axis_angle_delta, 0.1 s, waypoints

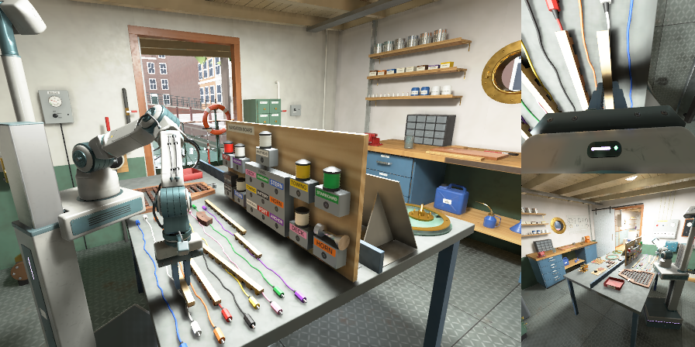R -68 -603 898, 0 1 -100, -88 47 0, 15. Base. Camera -473 -1106 1348, 82 51 -25, 53 -85 -2

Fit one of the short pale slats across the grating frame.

position: 7.5 2.0 4.9; rotation: 0.04 -0.03 1.00 5.6; gripper: 0.0
base: 0.1 0.0 0.0
